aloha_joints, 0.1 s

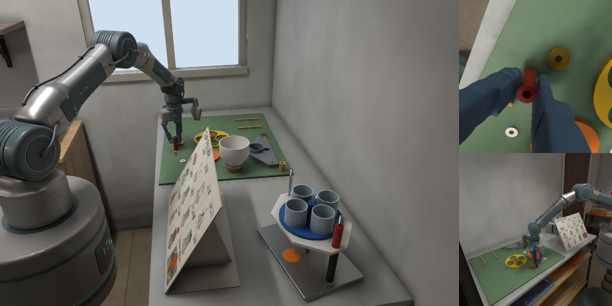R joints -61 64 65 0 51 138, 366 616 56, 0 0 -100, 97 23 0, 18. Torso joints 243. Base. Camera 406 -735 733, 12 86 -49, 99 -15 -1
[-1.071, 1.117, 1.134, 0.001, 0.890, 2.408, 0.20, 0.243, 0.000, 0.000, 0.000]

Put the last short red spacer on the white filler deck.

[-1.072, 1.091, 1.139, 0.000, 0.910, 2.409, 0.00, 0.243, 0.000, 0.000, 0.000]
